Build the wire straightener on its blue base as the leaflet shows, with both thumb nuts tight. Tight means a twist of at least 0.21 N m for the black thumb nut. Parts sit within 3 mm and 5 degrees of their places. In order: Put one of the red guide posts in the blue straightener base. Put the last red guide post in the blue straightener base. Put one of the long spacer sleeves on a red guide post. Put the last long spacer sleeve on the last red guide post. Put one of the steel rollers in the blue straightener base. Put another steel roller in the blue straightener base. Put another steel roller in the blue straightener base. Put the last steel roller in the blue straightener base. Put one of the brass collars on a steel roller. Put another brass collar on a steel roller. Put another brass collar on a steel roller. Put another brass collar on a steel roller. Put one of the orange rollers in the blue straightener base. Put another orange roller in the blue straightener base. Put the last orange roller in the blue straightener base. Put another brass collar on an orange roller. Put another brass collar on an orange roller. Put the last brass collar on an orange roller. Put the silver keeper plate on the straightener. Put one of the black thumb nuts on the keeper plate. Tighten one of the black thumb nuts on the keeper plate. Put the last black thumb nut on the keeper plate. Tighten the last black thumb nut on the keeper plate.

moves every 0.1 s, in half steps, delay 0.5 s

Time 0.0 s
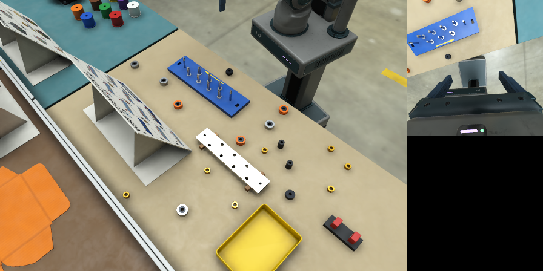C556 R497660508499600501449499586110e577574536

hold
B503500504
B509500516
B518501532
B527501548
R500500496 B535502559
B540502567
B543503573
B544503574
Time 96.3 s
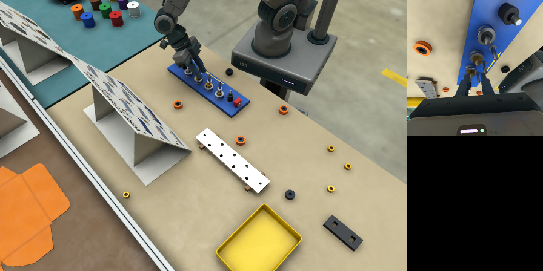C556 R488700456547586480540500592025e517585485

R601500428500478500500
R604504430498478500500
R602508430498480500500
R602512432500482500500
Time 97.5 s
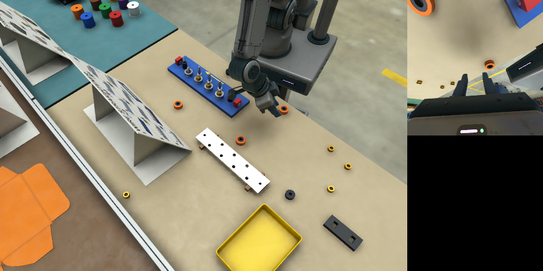C556 R552700410552585503495499600034e536584467

R592528437
R574522451
R549516467
R523508484
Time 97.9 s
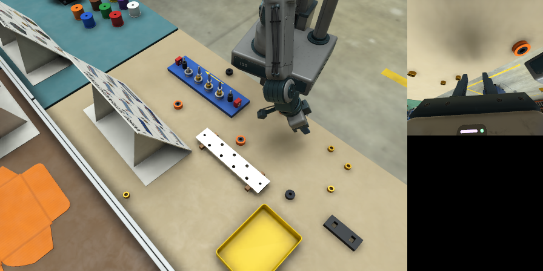C556 R574706396550586506489499599034e540590454

hold
hold
hold
hold
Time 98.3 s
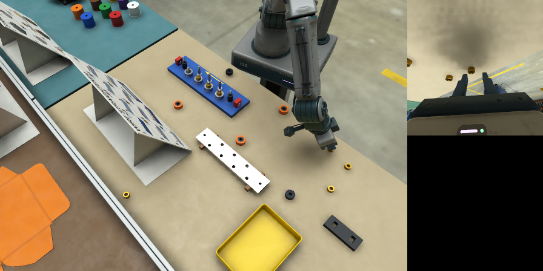C556 R592711384550587507488499599034e548597442

R500500500
R500508500
R502524500
R502528500
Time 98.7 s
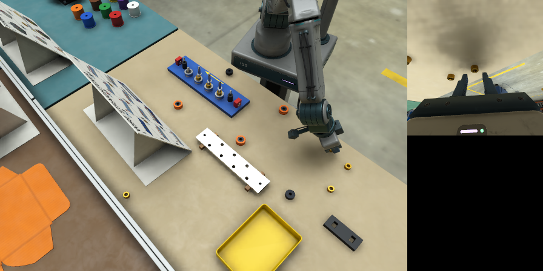C556 R593712383550586506488500599034e549599440

R500518500
R498506500500500500466
hold
hold
hold
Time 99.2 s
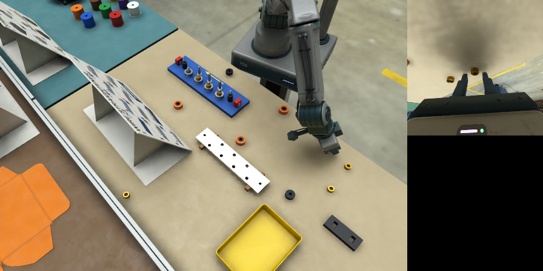C556 R594715383550586506488500599034e549600439

R498494502
R494484505
R479474516
R455468533500500498500
R430462549500498496500
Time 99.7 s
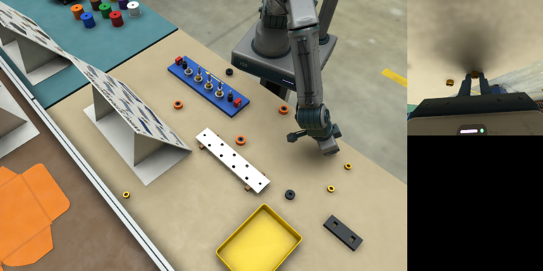C556 R594717383550586506488500599018e548601438

R410460561
R400462568502496496500
R397466572
R397470572502496498500
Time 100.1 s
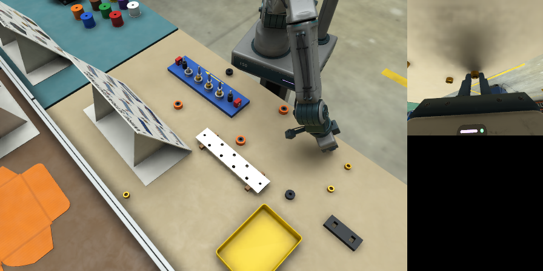C556 R591713385550586506488500599018e548599440

R397472574
R397476574
R395478575500498500500
R395480575
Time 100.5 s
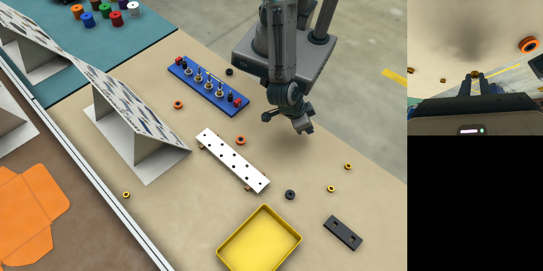C556 R572705398552585506487501599018e540591453

R393482577
R393486577502498502500
R393490577500498502500
R395492577500500502500
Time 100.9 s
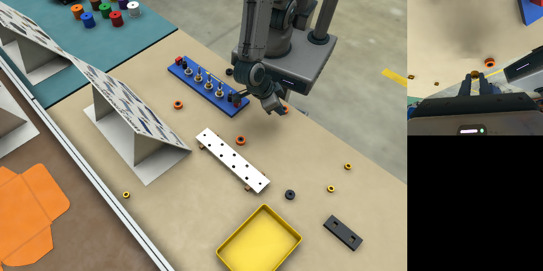C556 R550699413553585507486500599018e535585465

R395494579
R395498579500502504500
R395502579500502504500
R395506581500504504500
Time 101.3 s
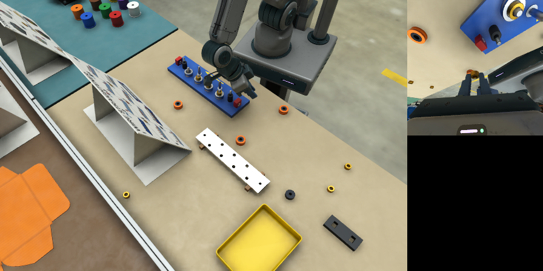C556 R528695429552585508485500599018e532582475

R395510581500506502500
R397516580500506502500
R401522578502506502500
R418522564500506502500
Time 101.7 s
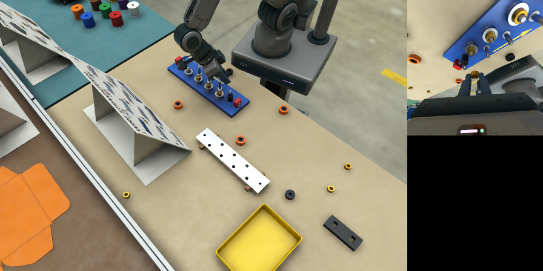C556 R506694446551586506486501599018e527582480

R444520546500504502500
R468514527
R485508513
R492504505
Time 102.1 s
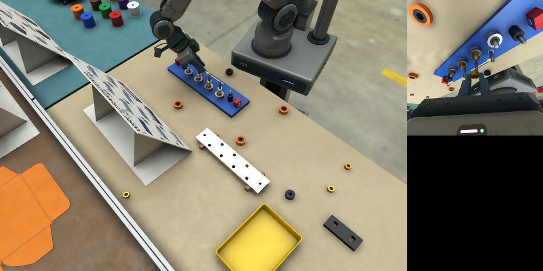C556 R485697463551586505490501599018e517585483

hold
hold
hold
R500500500
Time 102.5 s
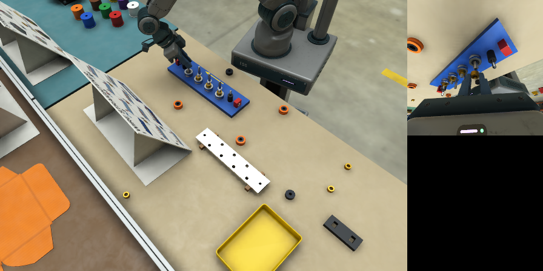C556 R474700472550586504492500600018e508590485

R500502500
R500506500
R500510500
R500514500
R500514500
R500510500
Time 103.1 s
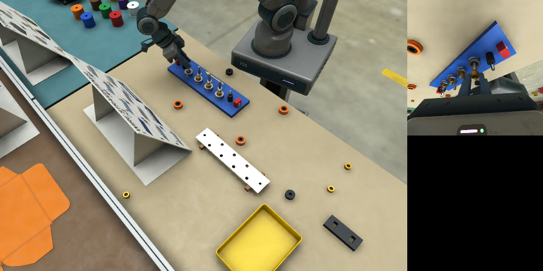C556 R473701472550587504492500600018e508590485

hold
hold
hold
R500514500
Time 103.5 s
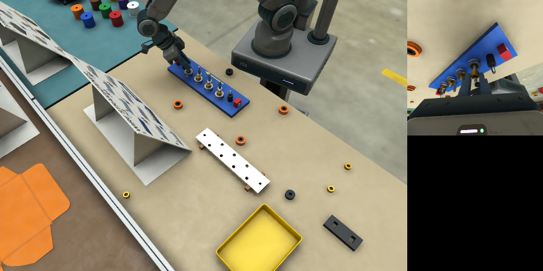C556 R473703472550587504492500600018e507591484

R500526500e484510502
R500522500
R500510500500500500514
R500502500500500500507
hold
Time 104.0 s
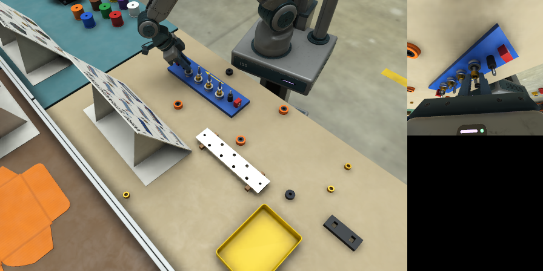C556 R473704472550587504492500600018e506591484

hold
R500496500
R500478500
R500460496500500502523
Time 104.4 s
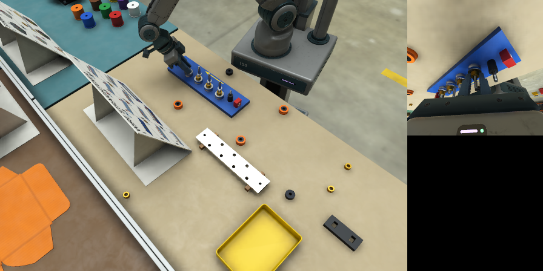C556 R473708472550586504492500600018e503593484

R496450482500502504500
R490454461501506506500
R481470428499510508500
R474488400499514512500
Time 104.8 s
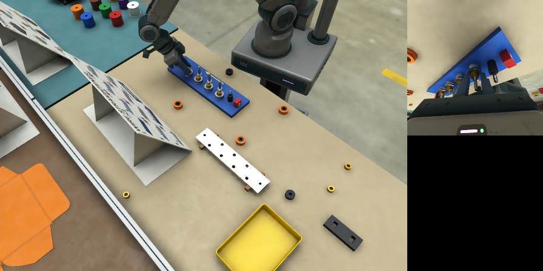C556 R473708472550586504492500600025e503593484

R471506386501516514500
R471518386502514516500
R474540400499512514500
R480556420499510510500
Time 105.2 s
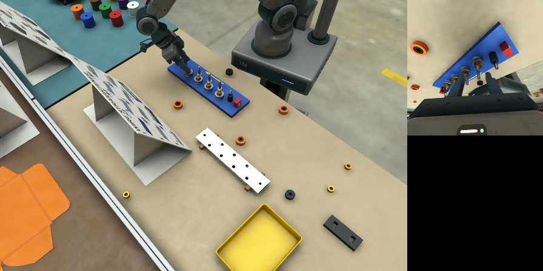C556 R472699468548588503494500600048e509589485

R487560453499508506500
R494550480
R498528498
hold
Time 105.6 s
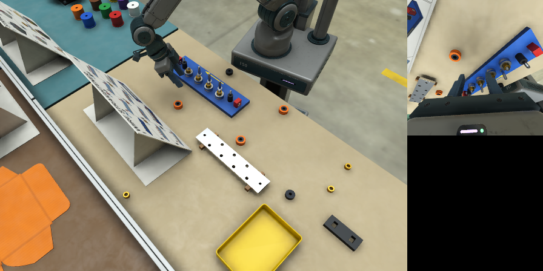C556 R466699446539592499504499600048e508592476

hold
hold
R498518502
R498536504
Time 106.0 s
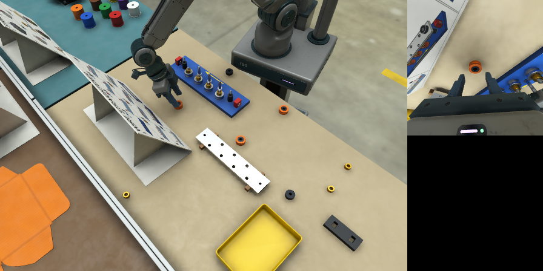C556 R464710434534594497510500600048e504599469

R500532502
R500514500500500500460
R500502500500500500460
R500500500500500500467
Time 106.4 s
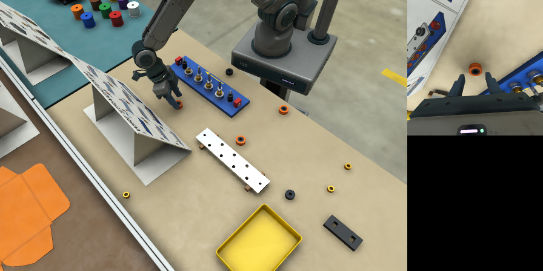C556 R464711434534594496510500600048e503599469

hold
R500496502
R502478502
R506456503500496500500
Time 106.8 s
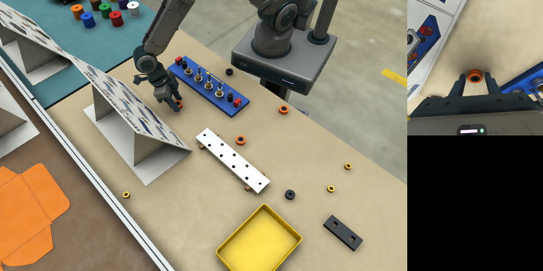C556 R463717435534594496510500600033e501602468

R525434512500482500500
R546424522500468500500
R574430533500452500500
R592448541502440500500
R603466546502434500500
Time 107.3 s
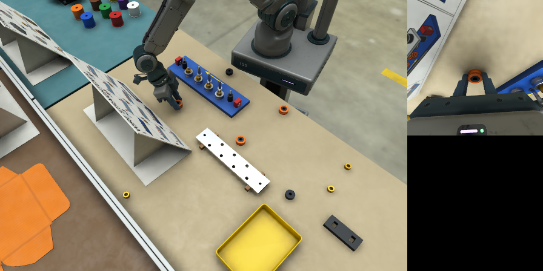C556 R463715435534594496510500600033e502601468

R605482548502434500500
R601496546500438500500
R590508541500444500500
R563520528500462500500
